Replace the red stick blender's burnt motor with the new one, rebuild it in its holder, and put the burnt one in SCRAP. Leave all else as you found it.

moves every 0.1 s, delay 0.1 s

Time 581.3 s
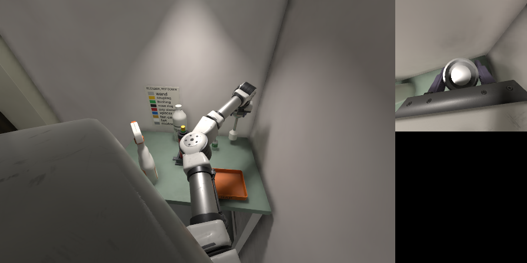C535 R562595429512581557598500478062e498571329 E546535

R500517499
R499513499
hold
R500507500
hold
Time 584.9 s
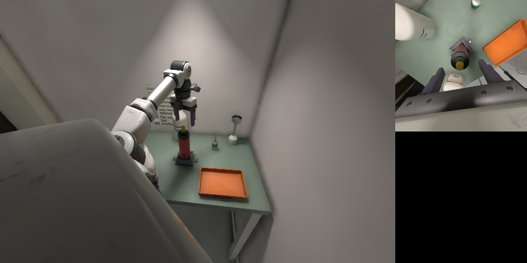C535 R484581386502600503584500446081e455553304 E546535

R497519499
R500511500
hold
hold
R501500500
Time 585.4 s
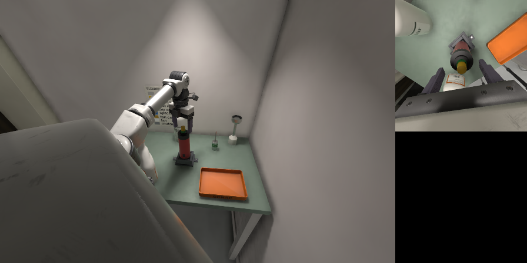C535 R482589385500600500583500444081e453553303 E546535

R501500500500499500460
R501500500500500500460
R501500500500500500460
hold
R501500501500500500460
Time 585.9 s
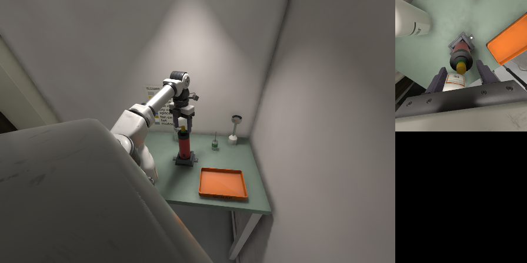C535 R483589385500600500583500445062e453553303 E546535

R500500501500500500469
R500500500
hold
hold
hold
R500500500500500500488
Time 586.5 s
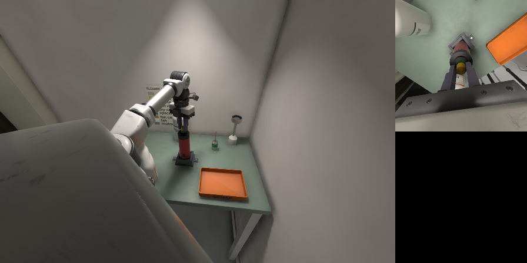C535 R483589386500600500583500445024e453553303 E546535

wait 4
R500500500500500500490
hold
hold
R500498500
R500496500
R500494500
R500493500
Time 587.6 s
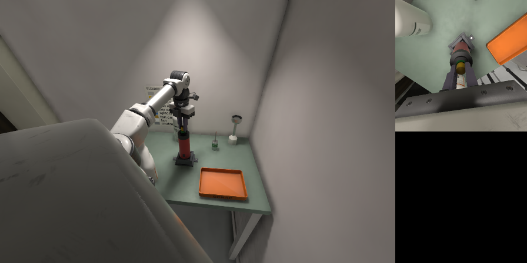C535 R483588386500600500583500445019e453553303 E546535

R500493500
R500493500
hold
R500498500
hold
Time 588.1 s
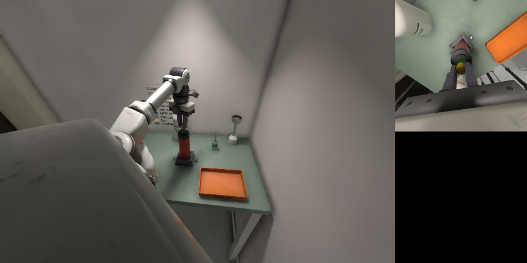C535 R483585386500600500583500445019e454552303 E546535

hold
R503489500500501500500
R508479501
R520481502500502500500
R531494502499503500500
R541510503500504500500
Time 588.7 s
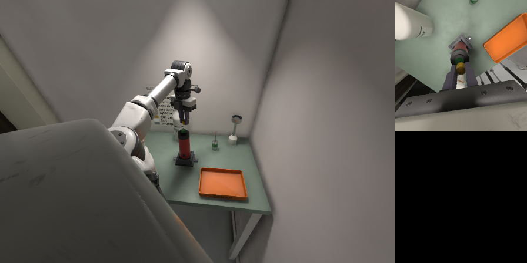C535 R486580386500600500583500444019e457549305 E546535

R545522504500505500500
R544533503500505500500
R540538503500505500500
R535543503500504500500
R532545503500504499500
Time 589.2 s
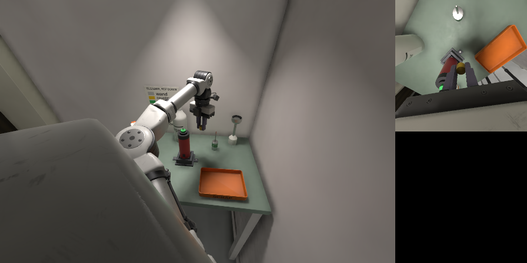C535 R507591387499600500578500437019e463553311 E546535

R528548502500505499500
R524549502500505500500
R519551501500505500500
R516552501500505500500
R511554501500505500500
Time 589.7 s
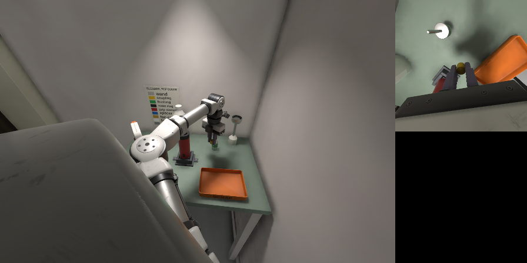C535 R521615388500600500572500431019e467565317 E546535

R508553501501504500500
R504545500501503499500
R502535499
R500523500500501500500
R500515500
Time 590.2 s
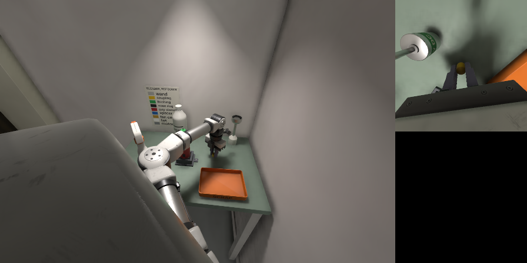C535 R525639389500600500568500427019e467577318 E546535

R500507500
hold
hold
R499503500500500500519
hold
hold
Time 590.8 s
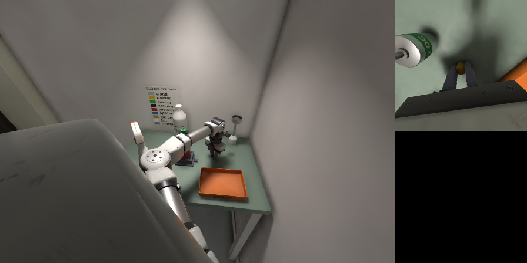C535 R525643389500600500568500426019e467578318 E546535

hold
R500501500
hold
hold
hold
R501489500499500500505
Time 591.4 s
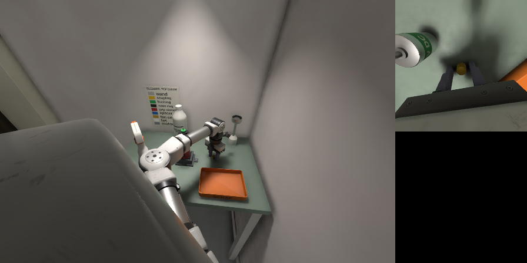C535 R525643389500600500568500426038e467579318 E546535

R500476500499501500500
R499464501500505500500
R497460500500510500500
R494456500500515500500
R491454499500518500500
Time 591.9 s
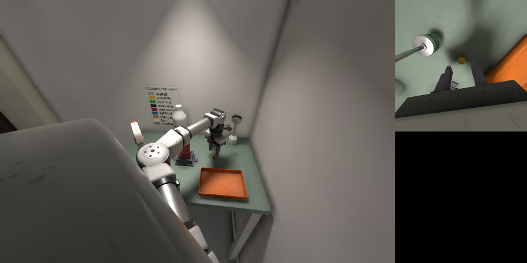C535 R524629389500600500560500420043e467572318 E546535

R486454499500520500500
R483455499500520500500
R478457499499520500500
R476459498499520500500
R473460498500520500500
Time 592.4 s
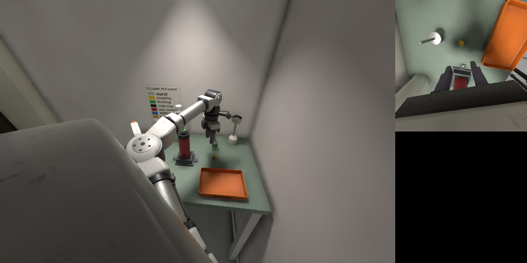C535 R516606388500600500529500404043e465562315 E546535

R471462498500519500500
R469464498500519500500
R467466497499520500500
R464470497499520501500
R461474497500519501500
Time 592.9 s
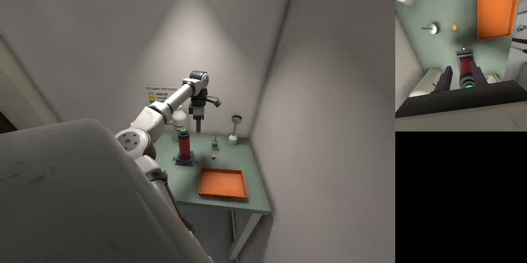C535 R500587387501600500495500400043e461554309 E546535

R461484497500518500500
R463494497500517500500
R474511498500514500500e488502491
R486525499500510500500e489505493
R496527500499506500500e492508495
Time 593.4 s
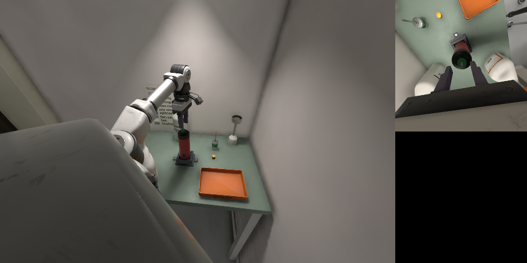C535 R483584386500600500467500406043e455551304 E546535

R499521500
R500511500
hold
R500500500
hold
R500500500500500500477
hold
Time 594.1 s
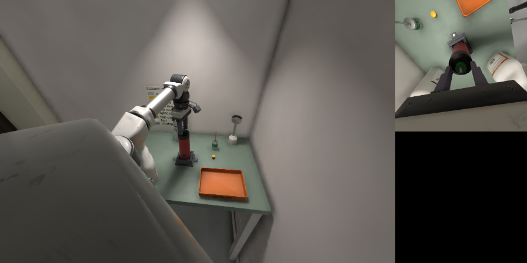C535 R483592386500600500463500407043e452555303 E546535

hold
hold
hold
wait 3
R500494500500500500504
R500488500
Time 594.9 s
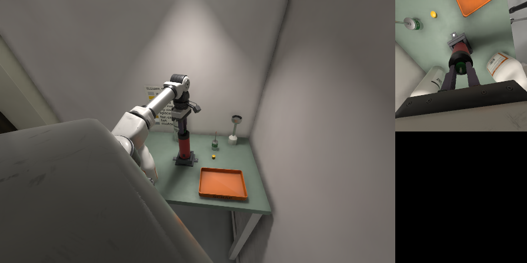C535 R483592386500600500463500407024e453554303 E546535

R500482500
R502481500500501500500
R510479498500507500500
R519479496500515500500
R528487493500520500500
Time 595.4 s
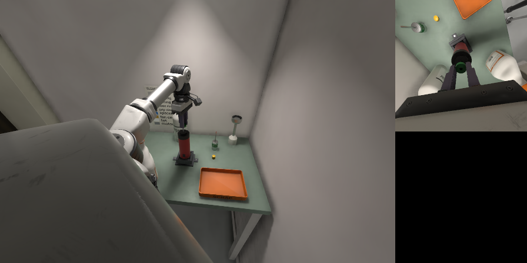C535 R485582385500600500458500409024e455551303 E546535

R533499492500520500500
R535510493500520500500
R534517493500520500500
R530523493500521500500
R526526494500521500500
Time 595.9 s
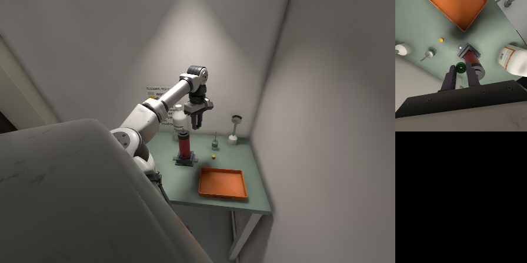C535 R501585381500600500428500430024e457551306 E546535

R523529495499520500500
R521532495499520500500
R519534496500521499500
R516535496500521499500
R513536497500520500500
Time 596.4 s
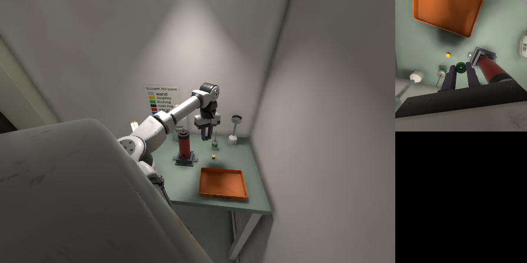C535 R512600379500600500408500461024e457559309 E546535

R511536497500520500500
R509537498500520500500
R508537498499520500500
R506537498500520500500
R505538498500521500500
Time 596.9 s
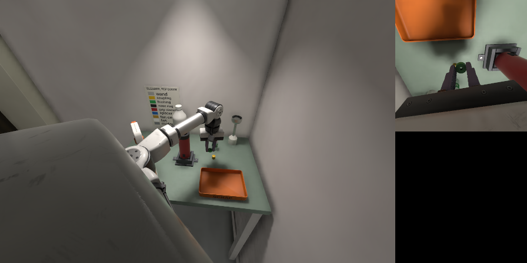C535 R517619378500600500400500495024e457569311 E546535

R503538499500521500500
R502538500500520500500
R501536500500516500500
R501532500500512500500
R500524500500507500500
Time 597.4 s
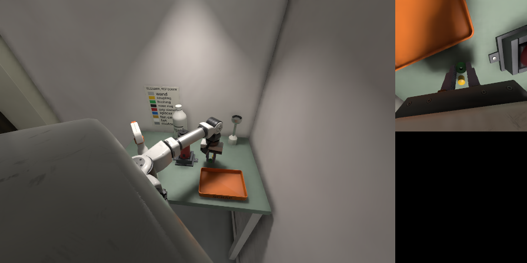C535 R519638377500600500404500528024e457579311 E546535

R500516499
R500507500
R500503500
hold
hold
R500503500500499500520
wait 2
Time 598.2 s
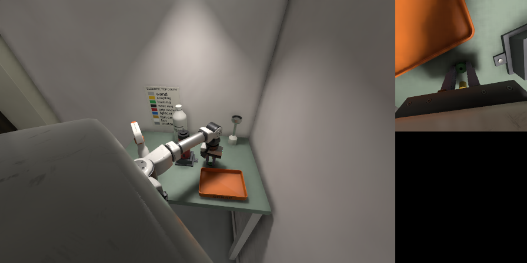C535 R519643377500600500405500532024e457582311 E546535

hold
hold
hold
hold
hold
R503491499499500500535
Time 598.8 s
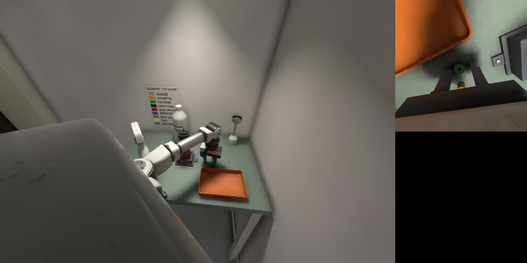C535 R518643378500600500405500531043e457582311 E546535

R503478499
R501461501500499500500
R499452500500498500500
R497446501500497500500
R496445501500497500500
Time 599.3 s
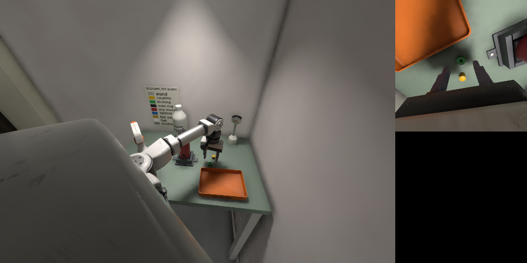C535 R519630377500600500405500530062e457575311 E546535

R494444502500497500500
R491445502500497500500
R488446503500497500500
R485447504500497500500
R479448505500497500500
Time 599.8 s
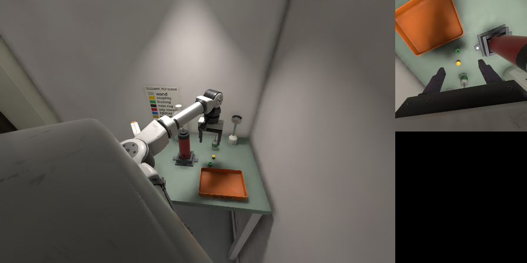C535 R515602378500600500403500525078e458561310 E546535

R473452506500497500500
R464461508500497500500
R457471510500497500500
R451489511500497500500
R451504511500497501500
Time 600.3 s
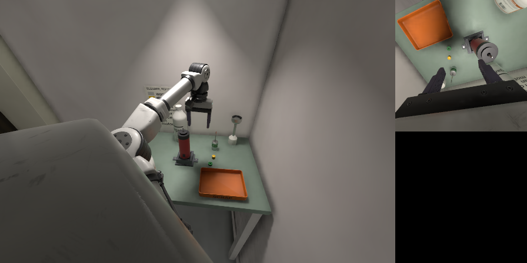C535 R500580382501600500402500520078e458551306 E546535

R461521509500497501500
R475530506
R488536503
R496537501
R500531500
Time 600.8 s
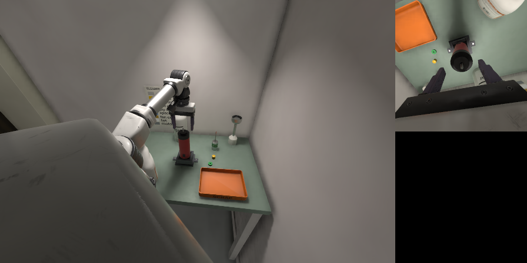C535 R483590386500600500401500517078e453556304 E546535

R500522500
R500511500
hold
hold
hold
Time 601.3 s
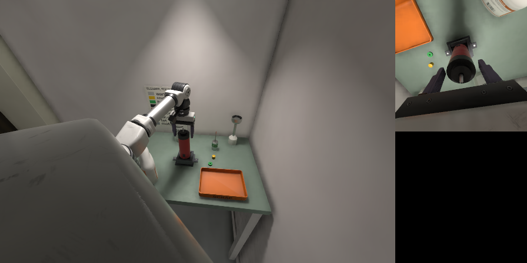C535 R483599386500600500401500517078e450561303 E546535

R500500500500500500474
hold
hold
hold
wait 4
R500500500500479500490
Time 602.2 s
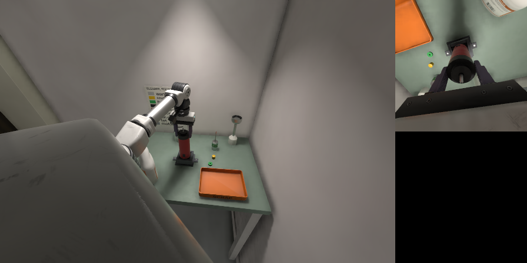C535 R483599386500600500401500517060e450561303 E546535

R500500500500459500500
R500500500500447500500
R500500500501445500500
R500500500501444500500
R500500500501444500500
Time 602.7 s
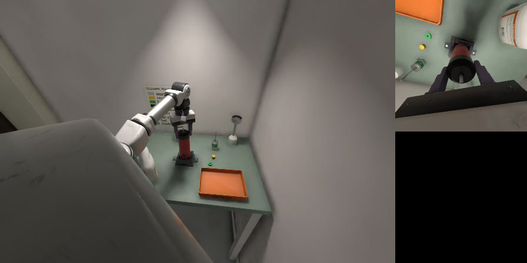C535 R483599386500600500411500453059e451560303 E546535

R499500500501444500500
R499500500501444501500
R499500500501444501500
R499500500501444501500
R499500500501444501500
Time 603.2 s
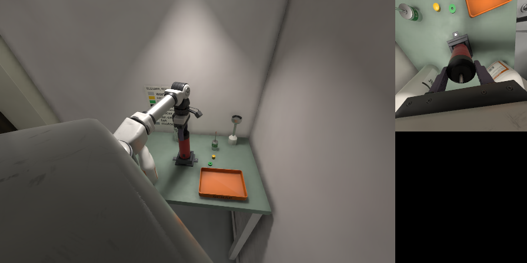C535 R483599386501600500489500401059e451557302 E546535

R499500501501444501500
R499500501501444501500e501497500
R499500500501443501500
R499500500501443501500
R499500500501444502500
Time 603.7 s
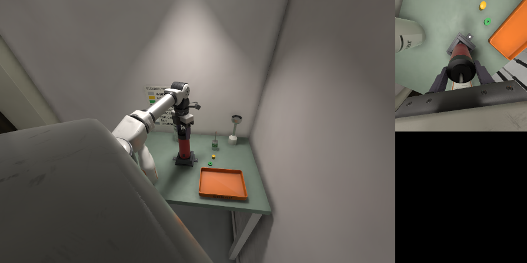C535 R483599386501600500577499436059e451555302 E546535

R499500500500444502500
R499500500500444502500
R499500500500444502500
R499500500500444502500
R498500500500444502500
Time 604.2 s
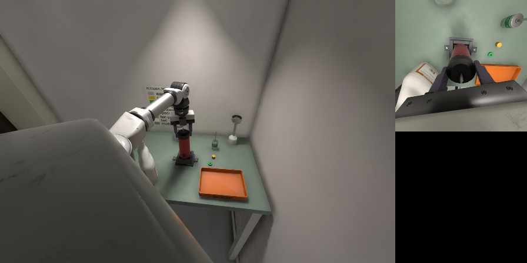C535 R483599386502600500596498528059e452552301 E546535

R498500499500444502500
R499500499499444502500
R499500499499444502500
R499500499499444502500e503496502
R499500499499444501500e500503502
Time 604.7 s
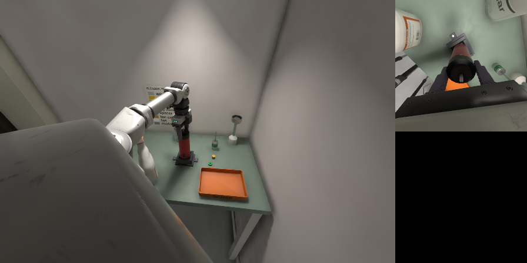C535 R483599386501600501531499595059e453547300 E546535

R499500499499444501500
R499500499499444501500
R500500500499447500500e504495501
R500500500499454500500e501502502
R500500500500471500500
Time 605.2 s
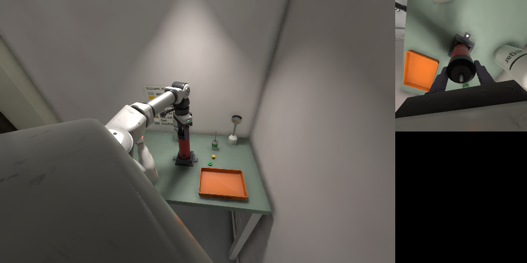C535 R483599386500600501439500579059e453546300 E546535

hold
hold
hold
R500500500500500500513
hold
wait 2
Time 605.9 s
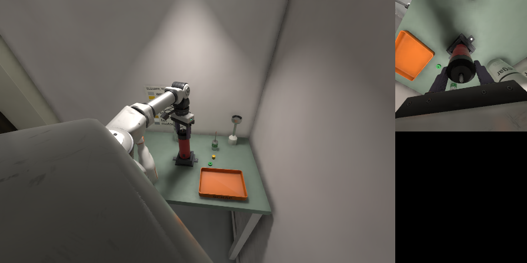C535 R483599386500600500421500561059e453546300 E546535

hold
hold
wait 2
R500500500499521500500
R500500500499541500500
R500500500500553500500e496512502
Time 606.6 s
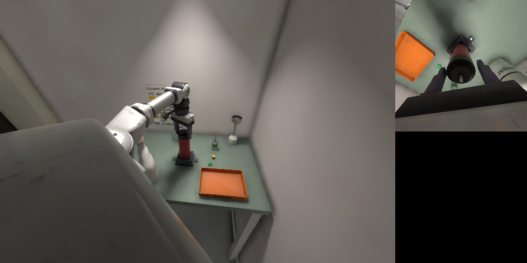C535 R483599386500600500427500568072e453547300 E546535

R500500500500555500500
R500500500500557500500
R500500500499557500500
R500501500499557500500
R501500500499556500500
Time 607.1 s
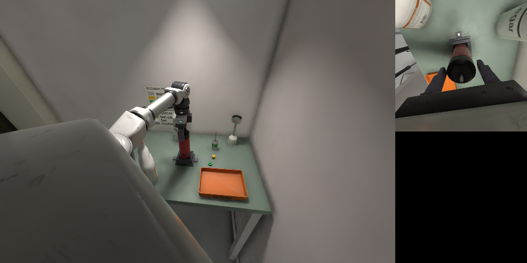C535 R483599386500600500515500599072e452552301 E546535

R500500500500556500500
R500500500500557500500
R500501500499557500500
R501500500499557500500
R501500500499556499500
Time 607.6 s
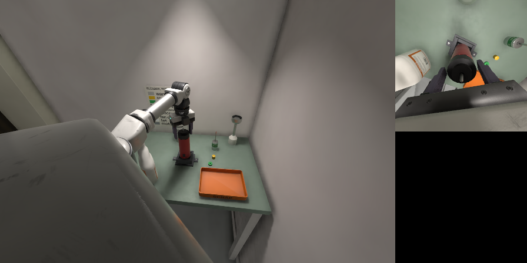C535 R483599386500600500591500542072e451555302 E546535

R500500500500556499500
R500500500500556500500
R500500500500557500500
R500500500499557500500
R500500500499557500500
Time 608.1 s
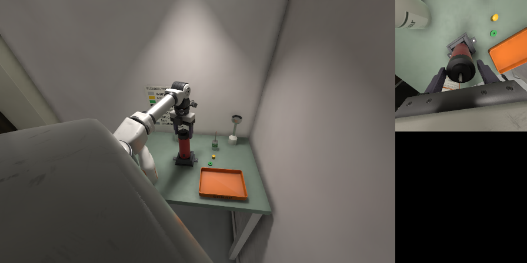C535 R483599386500600500585500447072e451558302 E546535

R500500500499556500500
R500500500499556500500
R500500500499556500500e500497499
R500500500500557500500
R500500500500557500500
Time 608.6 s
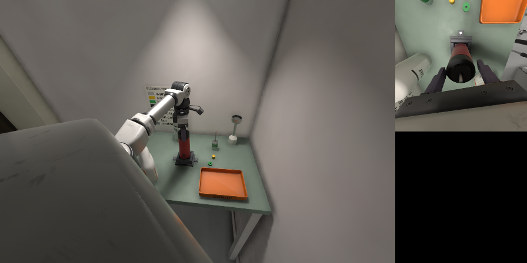C535 R483599386500600500503500400072e451559303 E546535

R500501500499557499500
R500500501499556500500
R500500500499556500500
R500500500499556500500
R500500500499556500500
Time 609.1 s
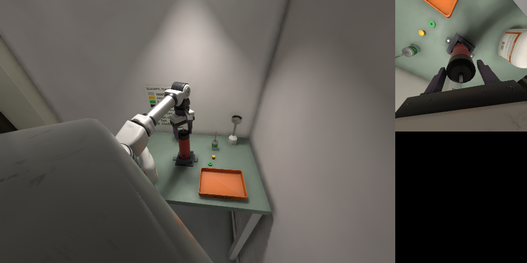C535 R483599386500600500418500443072e451561303 E546535

R500500500500553500500
R500500500500547500500
R500500500500529500500
hold
R500500500500502500500
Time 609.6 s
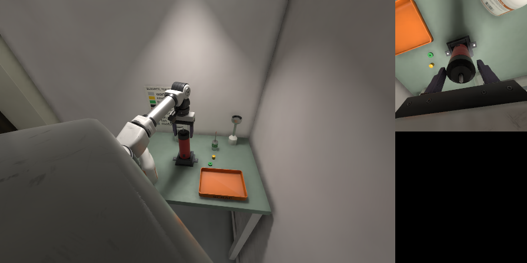C535 R483599386500600500402500521072e451562304 E546535

hold
hold
R500500500500499500480
hold
R500500500500500500500
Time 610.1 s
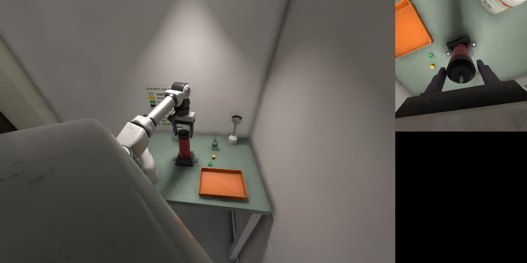C535 R483599386500600500403500522072e450562304 E546535

hold
hold
hold
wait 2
R500500500500479500490
R500500500500459500500
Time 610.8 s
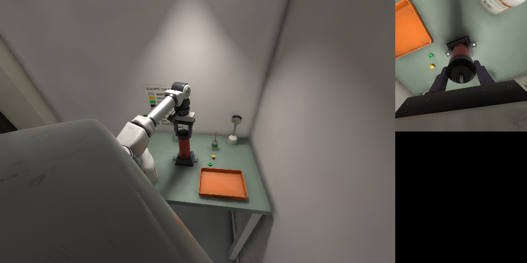C535 R483599386500600500403500523059e450562304 E546535

R500500500500447500500
R500500500501445500500
R500500500501443500500
R500500500501443500500
R499500500501443500500
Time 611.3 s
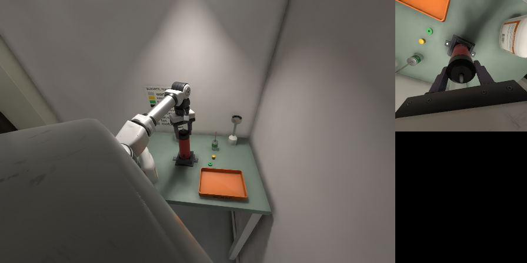C535 R483599386500600500419500442059e451561303 E546535

R499500500501443501500
R499500500501443501500
R499500500501444501500
R499500500501444501500
R499500500501443501500
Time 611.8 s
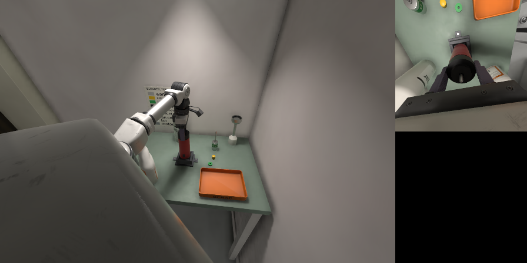C535 R483599386501600500504500400059e451558303 E546535

R499500500501443501500
R499500500501443501500
R499500500501443501500
R499500500500443501500
R499500500500444502500
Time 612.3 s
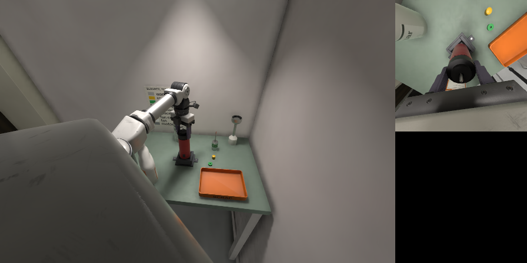C535 R483599386501600500586499449059e451555302 E546535

R499500500500444502500
R499500500500443502500
R499500500500443502500
R499500500500443502500
R499500499500443502500
